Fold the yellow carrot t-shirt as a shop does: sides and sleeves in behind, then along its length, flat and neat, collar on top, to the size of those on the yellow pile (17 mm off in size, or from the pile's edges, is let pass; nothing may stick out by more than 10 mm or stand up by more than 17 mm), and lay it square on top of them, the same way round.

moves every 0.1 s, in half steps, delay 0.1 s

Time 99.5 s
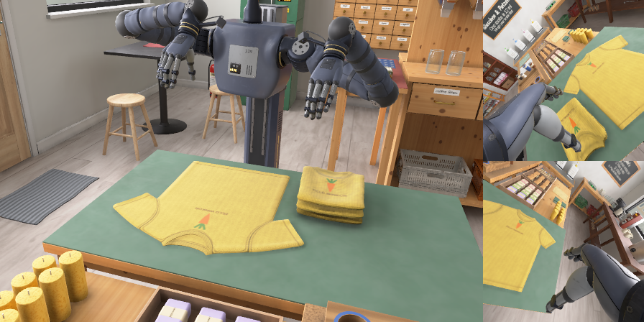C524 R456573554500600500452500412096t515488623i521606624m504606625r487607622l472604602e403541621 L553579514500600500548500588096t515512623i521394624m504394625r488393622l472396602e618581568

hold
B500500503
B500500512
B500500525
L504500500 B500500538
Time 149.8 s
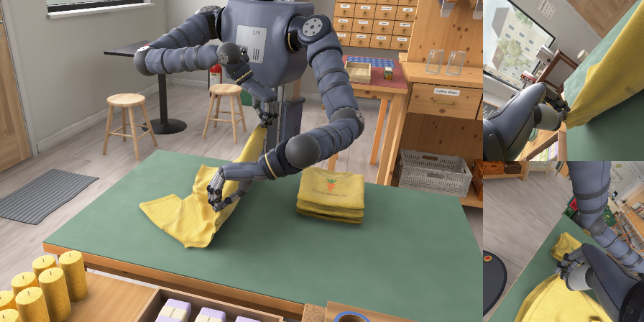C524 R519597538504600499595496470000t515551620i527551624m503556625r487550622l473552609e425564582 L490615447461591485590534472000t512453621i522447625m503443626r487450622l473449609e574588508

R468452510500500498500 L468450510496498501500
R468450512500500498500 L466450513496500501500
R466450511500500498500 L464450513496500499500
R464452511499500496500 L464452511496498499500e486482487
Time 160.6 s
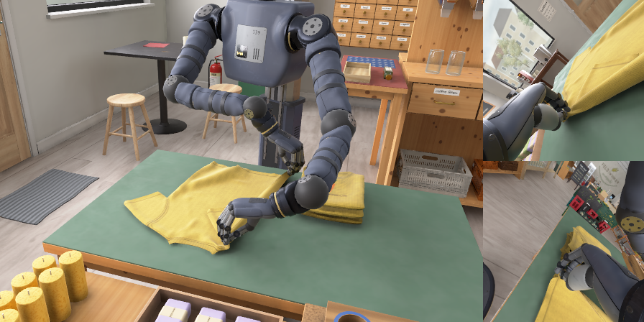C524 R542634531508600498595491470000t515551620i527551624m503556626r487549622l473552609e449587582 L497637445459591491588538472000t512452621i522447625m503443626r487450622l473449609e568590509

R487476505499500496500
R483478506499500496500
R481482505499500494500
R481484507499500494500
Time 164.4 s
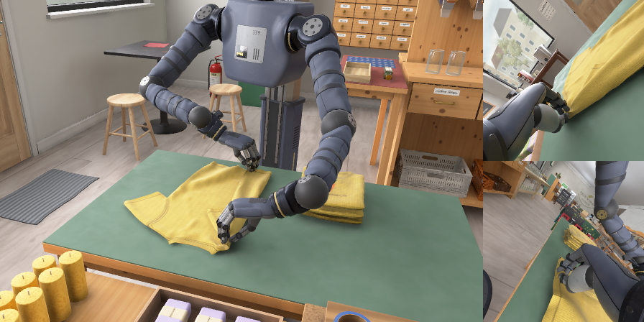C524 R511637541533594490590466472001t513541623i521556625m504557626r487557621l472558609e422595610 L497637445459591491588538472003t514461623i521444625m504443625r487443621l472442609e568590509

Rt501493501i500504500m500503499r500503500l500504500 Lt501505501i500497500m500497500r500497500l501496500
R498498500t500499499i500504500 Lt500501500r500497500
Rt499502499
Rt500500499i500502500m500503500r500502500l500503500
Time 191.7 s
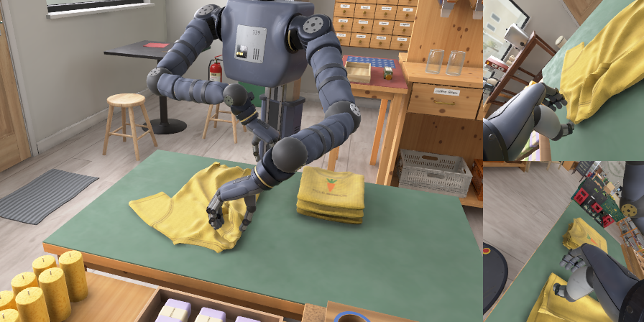C524 R523628535500600500595500470038t515521624i521573625m504574625r487574622l472576610e435582585 L497628445490599489595507470038t515479624i521427625m504427625r487426622l473424610e569582504

R501514498m500499500 L502512501i500501500m500501500
R501518496501500504500m501500500 L504516501499500502500t500498500i500502500m500502500r500502500l500502500
R500522494501500504500t501505500i500497500m500499500r500499500 L506522500499500504500t500495499
R500526492501500504500t500501500i500498500m500498500r500498500l500499500 L504526501t500498500i500502500m500502500r500502500l500502500e505504505
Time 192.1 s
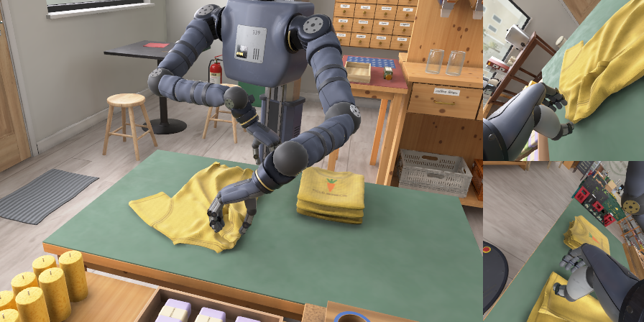C524 R523630534499600500595501470036t515521624i521573625m504573625r487573622l472575609e436582585 L497630445488599488595508470036t515478624i521428625m504428625r487427622l473425610e569584505

R500528492501500504500t500505499i500497499 L504528501499498504500t500495499
R500526492501500504500t500499500i500499500m500501500l500498500 L504526501t500500501m500501500
R500522494501500504500i500501500m500499500 L504524501499500502500t500496500i500501500m500501500l500501500
R500518494501500504500t500498500m500500501 L504518501499500502500t500502500r500501500
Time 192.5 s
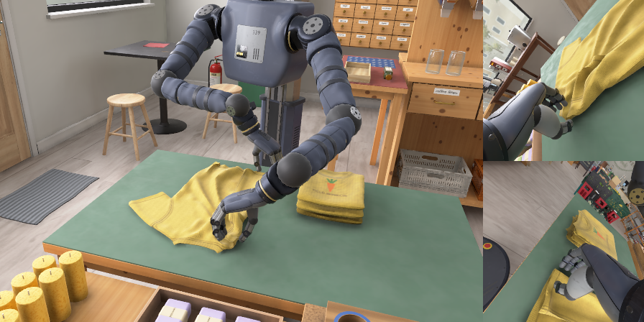C524 R523635532496600501595504470030t515525624i521569625m504571625r487571622l472574610e439584584 L498636445486598488595510471030t515474624i521430625m504430625r487429622l473427610e570585506

R501514496t500499500m500498500 L502514501
R501510498500500502500 L500510500500500502500
R500506498i500499500
L502506500
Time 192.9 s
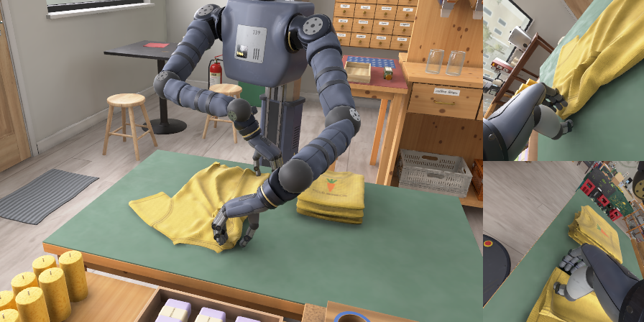C524 R523639531494600502595507470033t515523624i521571625m504571625r487571622l472573610e441584583 L499639445484598487595512471030t515475624i521431625m504430625r487430622l473428610e570586507

Lt500501501
hold
Rt500502500i500498500m500498500r500498500l500498500 L500506500t499500501i500502500m500502500r500502500l500502500
Rt500506500i500497500r500494500l500494500 Lt500495499r500505500l500506500
Rt501515497i500493499m500496499 Lt501486497i500507499m500504499r500505500
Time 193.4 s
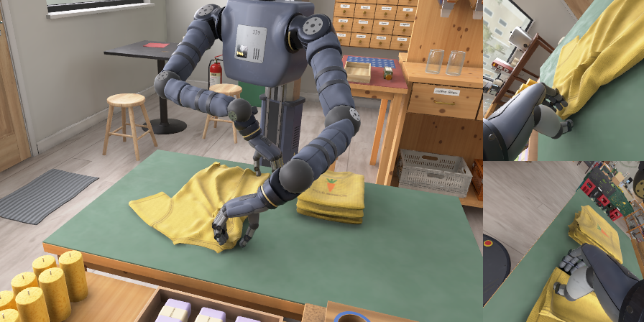C524 R524639531494600502595507470031t515523624i521570625m504569625r487570622l472572610e441584583 L499639446484598487595512471028t515474624i521432625m504431625r487431622l473429610e570586507

Rt502525493i500487497m500493498r500495500l501495500 Lt502476492i500512497m500507498r500504500l500505500
Rt504532486i499482494m500490497r500496500l501496500 L498504500500500498500t502480493i500511497m500507498r500503500
Rt503523490m500491498r500496500l500496500 Lt502485494i499510497m500507498r500503500l500503500
Rt502513495i500489497r500496500l500496500 Lr500504500l500503500
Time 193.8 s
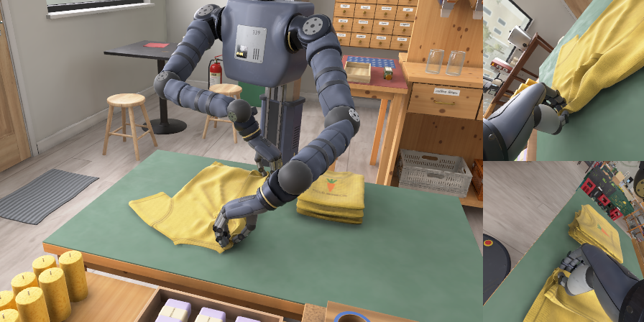C524 R523640531493600502595507470001t516545619i520560623m504561623r487563622l473565610e441584583 L499640445485598487595511471001t516455619i521440623m504438623r487437622l473435610e570587507

Rt501511496i500490497r500496500l500497500 Li499509498m500504500l500503500
Rt501510496i500489497m500496499r500496500l500497500 Lt501488495i500510497m500504499r500503500l500503500
Rt501509497r500496500l500497500 L500500500500500498500i500511497m500505499r500502500l500503500
Rm500496499l500497500 Lt502485494i500512496m500505498r500503500l500503500
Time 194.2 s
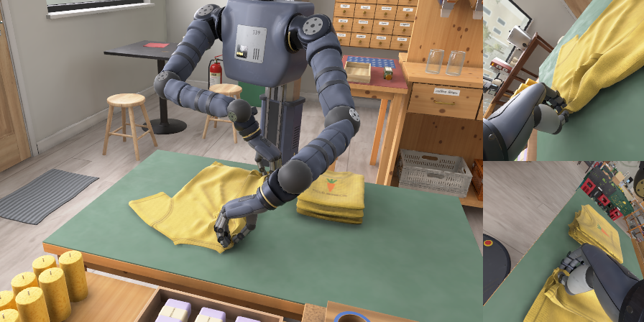C524 R523640531493600502595507470000t517545620i521560624m504560623r487559622l472561610e441584583 L499640446485598487595511471000t516455619i520440624m504441624r487440622l472438610e570587507

Rt501510496m501495499 L498502500i500513496m501506499
Rt501513494i499487496m501495499r500499500l500498500 Lt502482492i499515495m501506498r500502500l500502500
Rt502519491i499484495m501493498r500499500 Lt502480490i499517494m501506498r500502500l500502500
Rt502521490i499482494m500492497r500498500 L498502500500500498500t502479489i499518493m500507497r500502500l500502500
Rt503523488i499481492m500491496l500499500 Lt502478488i499519493r500502500
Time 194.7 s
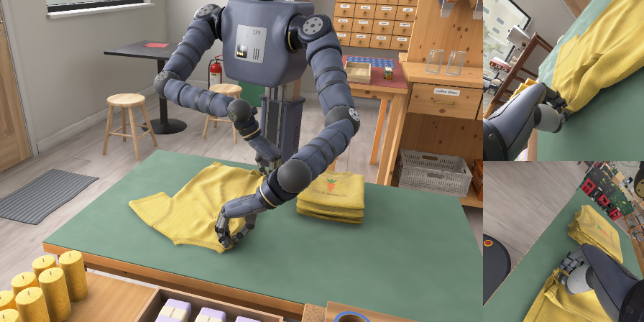C524 R523640531493600502595507470000t517544620i521560625m504558624r487556622l472558610e441584583 L499639445485598487595510471000t517454620i521440625m504443624r487444622l472442610e570586507

Rt503524487i499480492m500491496r500497499l500498500 Lm500507497l500502500
Rm501491496 Lt502477488m500506498r500502500
Rl500498500 L498504500500500498500t503476487i499520492
Rt503524487i499479492r500499500 Lm501507497l500501500
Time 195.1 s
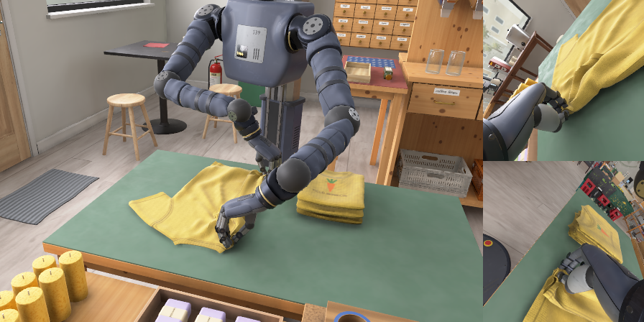C524 R523639531493600502595507470000t517545621i521559625m504557624r487553621l472556610e441584583 L499639445486598486595510471000t517454621i521440625m504446623r487446622l472444610e570586507

Rt503525487m500490496 Li498521492r500501500l500502500
Ri499479491r500499500 Lt502476487
Ri499478491r500498500l500499500 Lr500501500
Rt502526486m501490496l500498500 Lm500505498
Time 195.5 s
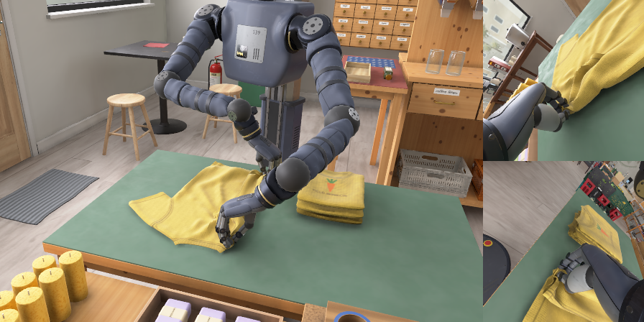C524 R523639531493600502595507470000t518545621i524559626m504555624r487552621l472554610e441584583 L498639445487598486595509471000t518454621i523440626m505448623r487448622l472446610e570586506

Lt502475486i497522491r500501500
Ri489483492r500499500
Rt502526486m501491496r500498500l501499500 Lm500505498l500501500
Ri493480491 Lt501475486i491520492r500501500
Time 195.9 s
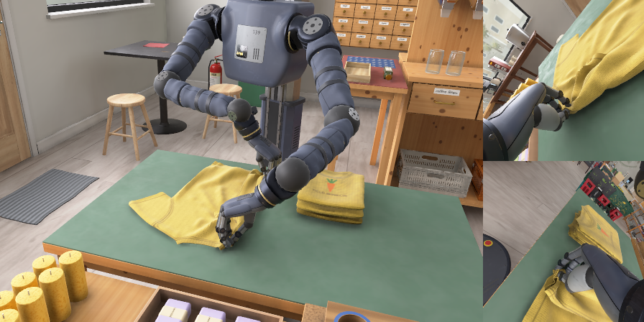C524 R523639531493600502595507470000t516546621i523559626m504555625r487551622l472552610e441584583 L498639445486598486595509471000t519453621i529442625m504450623r487449622l472447610e570586506

R498500500i500476490 L500502500
R497494503500500498500 L498496500
R495486503 L491488498498502500500i497524490m501506497r500501500l500501500
R494478508499500496500 L487480499496500501500
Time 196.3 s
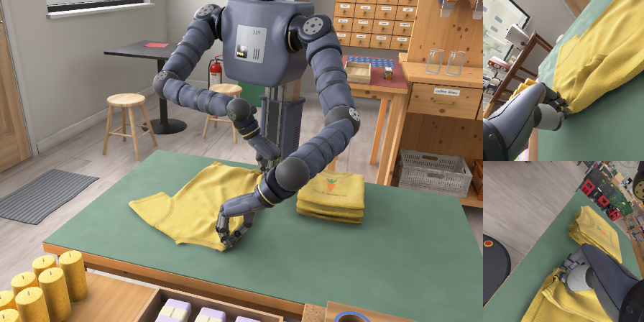C524 R523638532494600502595506470000t517546621i518560626m504554625r487549622l473552610e440584584 L498639446487598486595509471000t516452621i521439627m504450623r487450622l472448610e570586506

R492472510499500496500t503526485 L487472499
R492468510499500496500 L487468499498500500500
R494468510499500494500 L485468498498500500500
R492472510499500494500 L487472499498500500500
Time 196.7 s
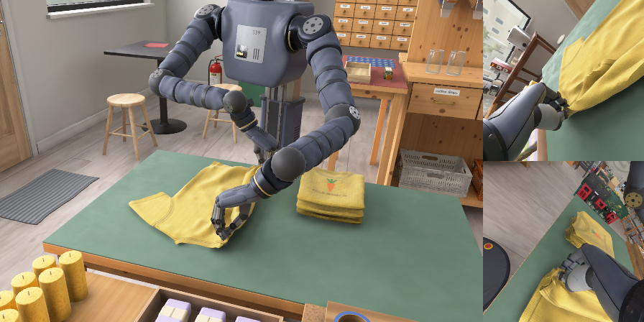C524 R522633533497600501595504470000t517546621i518560626m504554625r487549622l473552610e436583585 L495633445486598485595509471000t517452621i522439627m504450623r487450622l472448610e570585506

R494478510 L489476499498500500500
R496482507500500498500 L494482500498500500500
R497490503 L496490501
L498496500
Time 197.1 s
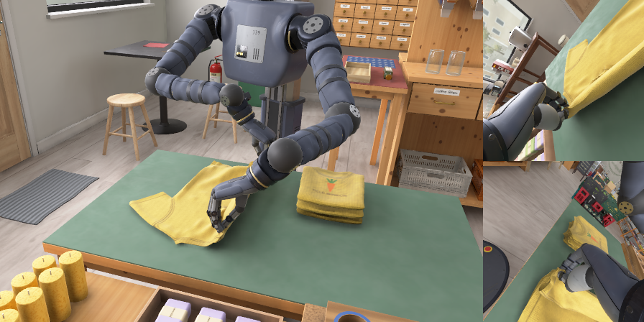C524 R520628535500600500595500470000t517546621i518560626m504554625r487549622l473552610e433582586 L493628445486598483595509470000t517452621i522439627m504450623r487450622l472448610e569584505

hold
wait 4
L498498500
hold
hold
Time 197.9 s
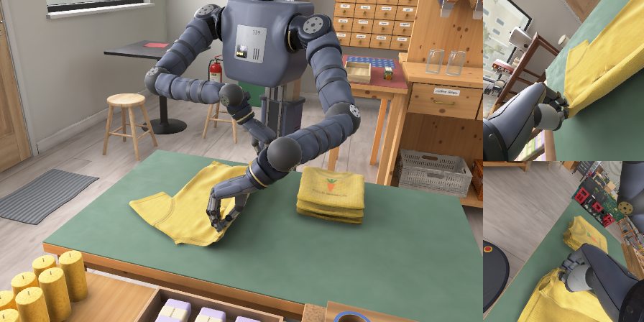C524 R520628535500600500595500470000t517546621i518560626m504554625r487549622l473552610e433582586 L493628445486598483595509470000t517452621i522439627m504450623r487450622l472448610e569583505

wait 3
R492478508500500498500 L491480506499500502500
R484458517 L482460511497500505500
R478450520500500498500 L478450512
R478452520500500498500 L474450513497500503500
